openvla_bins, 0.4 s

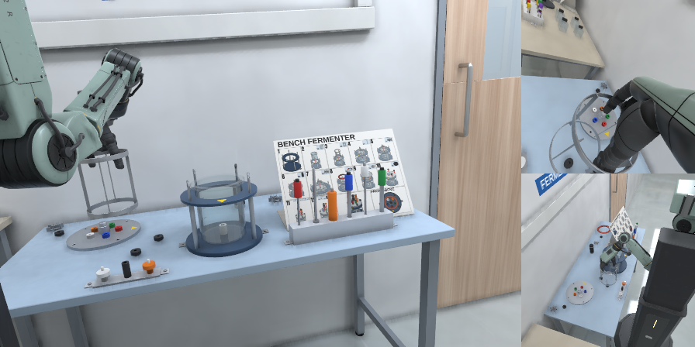R -417 -33 892, 5 96 28, -82 -12 56, 56, tips 10 -1 149, 29 96 153, 8 53 90, -13 49 80. Base. Camera 439, -8 -97 -24

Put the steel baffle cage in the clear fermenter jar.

180 77 150 132 129 131 189 128 128 128 128 128 128 128 128 128 128 128 128 128 128 128
